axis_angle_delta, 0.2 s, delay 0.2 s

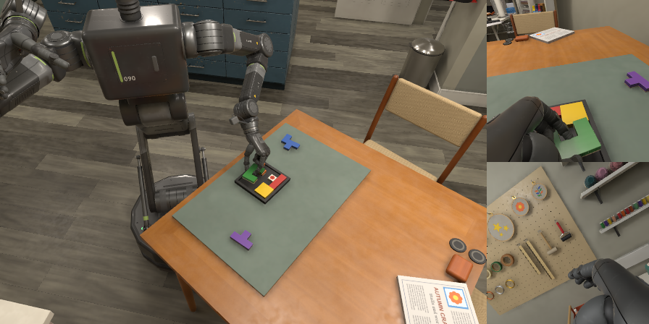R 441 -134 1396, 72 64 -27, 70 -69 18, 96, tips 15 -12 123, 21 106 124, 4 106 125, -13 107 122, -28 104 102. L 250 330 802, 37 -36 -86, -71 -70 -1, 10, tips 15 -29 124, 15 -64 125, 7 -45 62, -10 -43 56, -22 -42 51. Base. Camera 1045 157 1751, -66 12 -74, 18 98 0

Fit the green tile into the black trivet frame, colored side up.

right position: 0.0 0.0 0.0; rotation: -0.28 0.96 0.08 0.1
left position: -0.6 -1.0 -0.8; rotation: -0.07 0.00 -1.00 6.4; gripper: 0.0; thumb: 0.1 -1.2 -0.3; index: 0.2 1.2 -0.4; middle: 0.0 0.0 0.1; ring: -0.1 0.0 0.0; little: 0.0 0.0 0.0
base: 0.0 0.0 0.0
